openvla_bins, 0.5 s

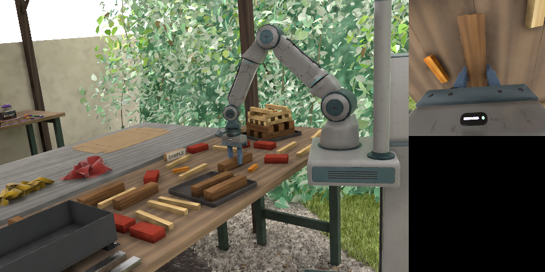R 140 111 1846, 9 97 24, -72 -10 69, 40. Base. Camera 585, -9 -97 -24

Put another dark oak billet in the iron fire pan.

112 81 98 128 130 129 69 128 128 128
